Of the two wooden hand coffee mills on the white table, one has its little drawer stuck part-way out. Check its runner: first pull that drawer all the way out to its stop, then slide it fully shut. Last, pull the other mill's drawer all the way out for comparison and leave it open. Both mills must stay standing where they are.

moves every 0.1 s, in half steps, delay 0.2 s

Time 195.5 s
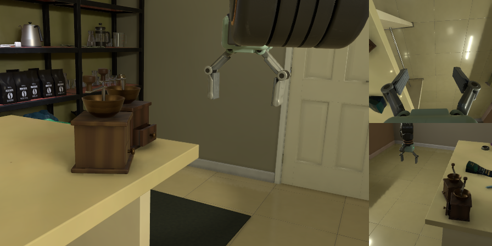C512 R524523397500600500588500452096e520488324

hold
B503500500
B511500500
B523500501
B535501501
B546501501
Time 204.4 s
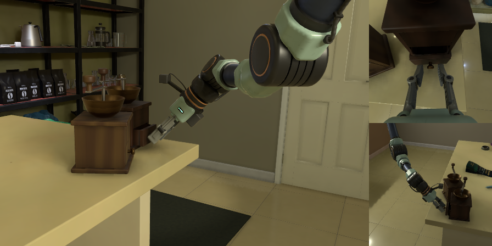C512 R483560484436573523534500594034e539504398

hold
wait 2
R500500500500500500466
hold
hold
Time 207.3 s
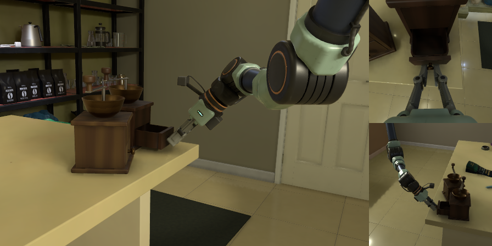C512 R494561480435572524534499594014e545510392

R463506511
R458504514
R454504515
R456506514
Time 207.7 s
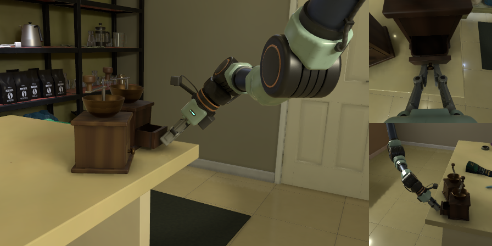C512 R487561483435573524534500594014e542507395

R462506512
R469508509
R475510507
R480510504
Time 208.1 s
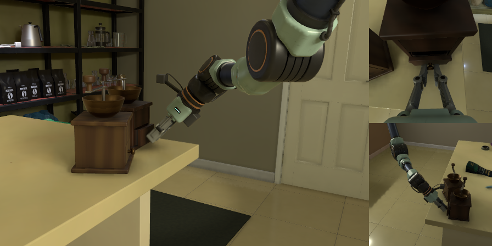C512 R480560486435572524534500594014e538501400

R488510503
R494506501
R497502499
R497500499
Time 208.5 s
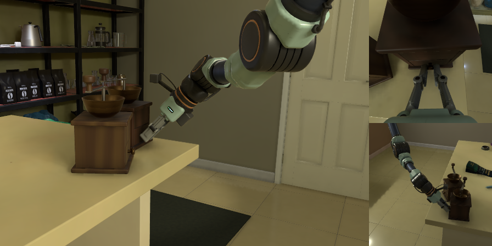C512 R477560487435572524534500594014e536499402

hold
hold
R497500499500500500519
hold
hold
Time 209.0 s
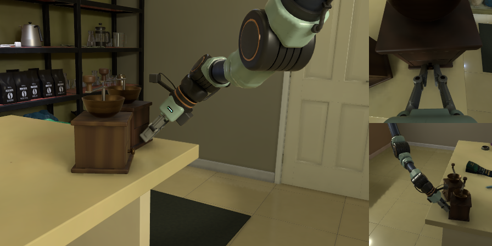C512 R477560487436573524534500594014e535498402

hold
hold
hold
R506500498
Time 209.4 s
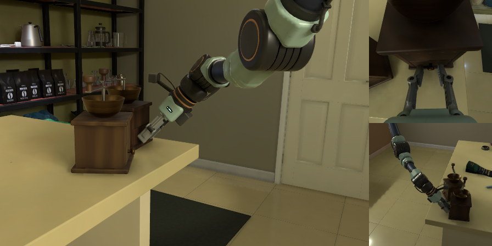C512 R476560487436573524534500594033e535498402

R513498495
R527498486500498500500
R540496476
R551494456499494498500
R555490435499486498500
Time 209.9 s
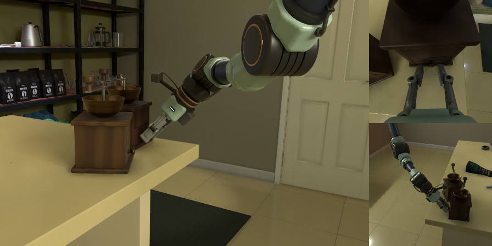C512 R480560485435573523533500594033e539504398

R549490416500480500500
R538490406500474500500
R520492400498470501500
R507494399498468501500
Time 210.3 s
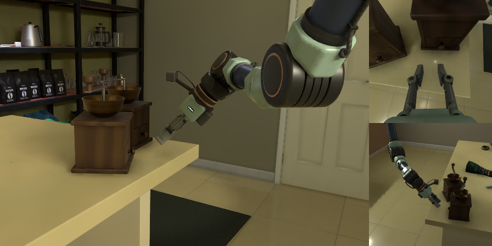C512 R490558471434573517524499597033e545515384

R493498412498470501500
R481502434498476501500
R478502459498482501500
R483502481499488503500
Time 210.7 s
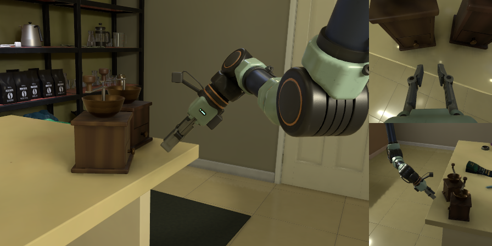C512 R491556452432574504504499600033e547520375

R489500494
hold
hold
hold
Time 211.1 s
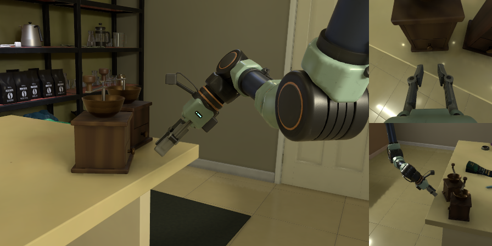C512 R488557448431573499497499600033e546520375

R492504501
R482508499
R471512499
R462514499
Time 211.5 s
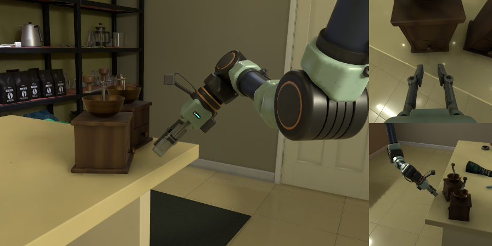C512 R486558448431573498497500600033e545520375

R456512499499500498500
R458508498
R465504500
R473502498
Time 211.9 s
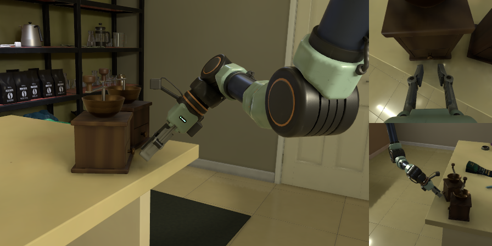C512 R478560448432573498497500600033e542519377

R484500498
R493500499
hold
hold
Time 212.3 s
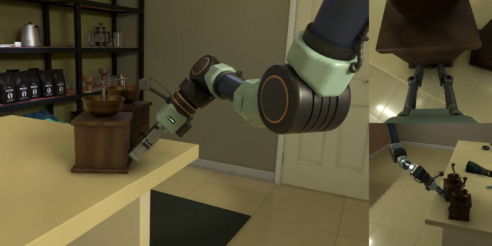C512 R474560448432573498497500600033e540518377

R500500500
hold
R500500500500498500466
hold
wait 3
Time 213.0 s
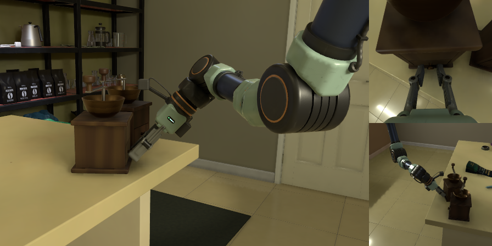C512 R474560448432573498496500600018e540518378

hold
hold
R500506500
R502510499
R507510501
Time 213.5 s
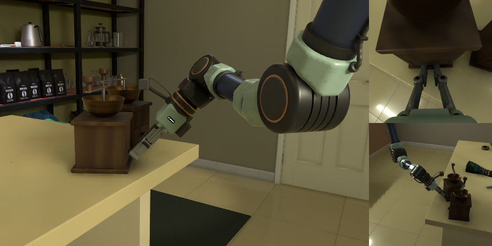C512 R474560448432573498496500600014e540518378

R518510501
R531510502
R542510502
R548510501
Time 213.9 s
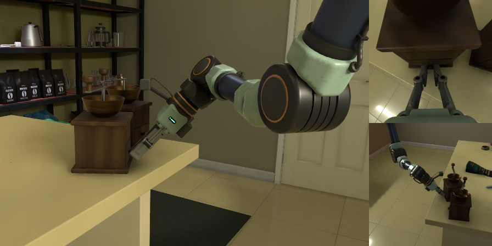C512 R476560448431573497496500600014e542518377

R548510501
R548510501
R546508500
R538508501
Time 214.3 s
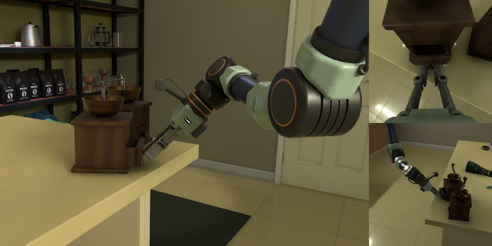C512 R486561448431572497496500600014e545519376

R530506500
R524506501
R518504501
R511500500
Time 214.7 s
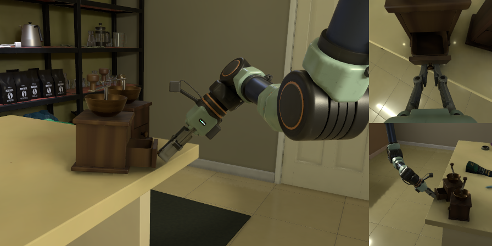C512 R492561449432573497496500600014e547520375

R506496499
hold
hold
hold
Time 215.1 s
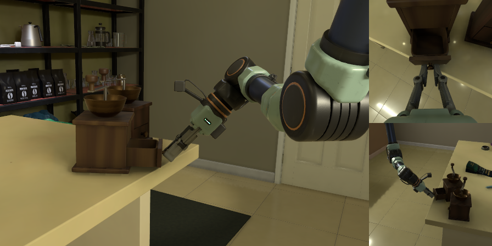C512 R493560449432573498496500600014e548520375

R502500499500500500519
hold
hold
hold
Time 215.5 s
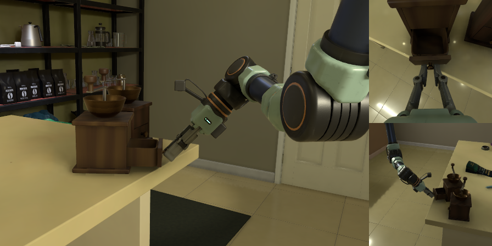C512 R494560448432573498496500600030e548520375

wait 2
R503500501
R509500501
R522498501
R535494500
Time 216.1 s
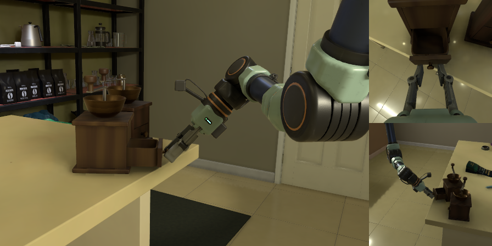C512 R494560448432573498496500600033e548520375

R545486503
R546476502
R545466503
R538462501
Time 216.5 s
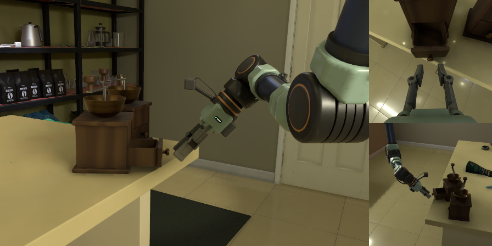C512 R501558449432573498497500600033e551521374

R525466502
R513478501
R504490500
hold
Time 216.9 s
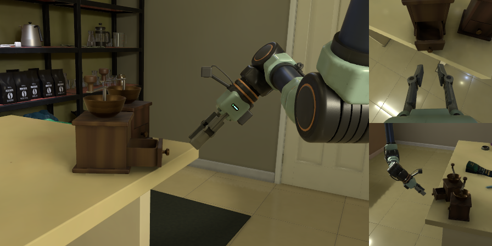C512 R508551449432573498497499600033e553520375

hold
R500500500
hold
hold
